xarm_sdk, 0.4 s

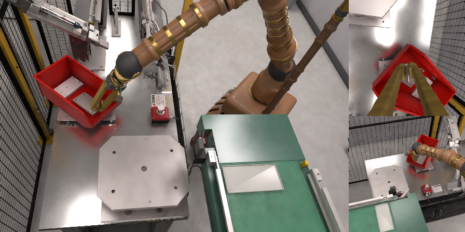R 518 889 153, 37 21 -90, 50 78 38, 7. Camera -67 1309 1120, 26 -52 -81, -77 -62 14
arm.set_servo_cartesian([518.4, 888.9, 153.3, 157.0, 10.7, 142.8])
arm.set_gripper_position(44)

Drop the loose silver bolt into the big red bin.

arm.set_servo_cartesian([607.0, 862.9, 119.3, 162.0, 19.5, 141.3])
arm.set_gripper_position(32)
